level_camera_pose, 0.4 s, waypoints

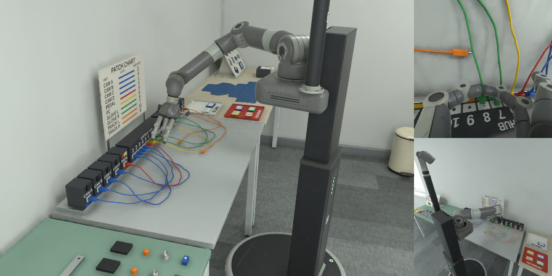R -200 768 1792, -19 96 -20, -20 -24 -95, 0, tips 0 -13 158, 30 107 170, 0 8 161, -30 107 170. Base. Camera 820, 0 40 92, 100 -1 0
R450692698481596480480476405000t500500500i500500500m500500500r500500500 B500500500

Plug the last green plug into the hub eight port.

R449693698t500502499i500499500m500496498r500499501
